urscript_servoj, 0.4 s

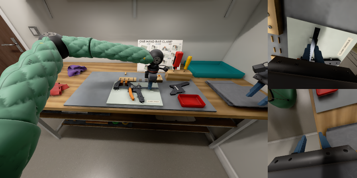R joints 132 96 -109 132 -77 110 -51, 453 -521 154, 0 0 -100, 100 0 0, 43. L joints 104 21 -100 109 -80 84 -4, 653 -83 49, 1 5 -100, -100 1 0, 15. Torso joints 484. Base. Head 3 38. Camera 145 0 435, 78 5 -63, 5 -100 0
servoj([2.3070, 1.6783, -1.8961, 2.3107, -1.3474, 1.9168, -0.8866]) # right
rq_move(154) # right
servoj([1.8079, 0.3678, -1.7398, 1.9045, -1.4028, 1.4672, -0.0697]) # left
rq_move(221) # left
set_torso([0.484])
set_base([0.000, 0.000, 0.0000])
set_head([0.0549, 0.6719])

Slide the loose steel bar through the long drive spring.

servoj([2.3077, 1.6776, -1.8951, 2.3098, -1.3459, 1.9181, -0.8864]) # right
servoj([1.8136, 0.3858, -1.7443, 1.9157, -1.3982, 1.4698, -0.0740]) # left
rq_move(254) # left
set_base([0.000, 0.000, -0.0001])
